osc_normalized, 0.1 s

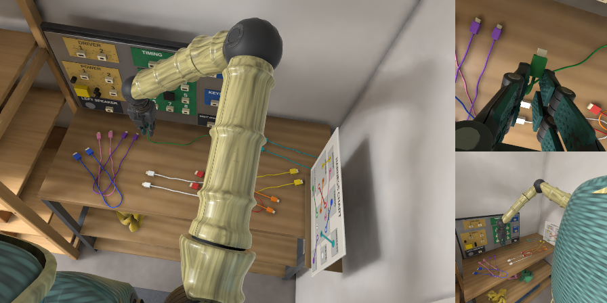R 771 -157 926, 9 -5 -99, -37 -93 1, 15. Camera 33 -214 1954, 49 -17 -85, -21 -98 8

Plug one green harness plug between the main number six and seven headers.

[0.092, -0.021, -0.023, 0.000, 0.000, 0.000, 1.00]
